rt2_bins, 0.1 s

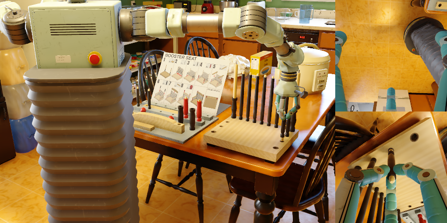R 98 -756 166, 0 0 -100, 9 100 0, 8, tips 0 -11 145, 11 6 145, -10 6 145. L 511 253 464, 0 0 -100, 0 -100 0, 142, tips 0 82 147, 71 -41 147, -71 -41 147. Base. Camera -1241 -329 712, 93 2 -36, 2 -100 -2

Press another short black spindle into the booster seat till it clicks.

0 128 128 126 128 128 128 230 128 128 128 128 128 128 128 128 128 128 128 128 128 128 128 0 128 128 128 128 128 128 128 128 128 128 128 128
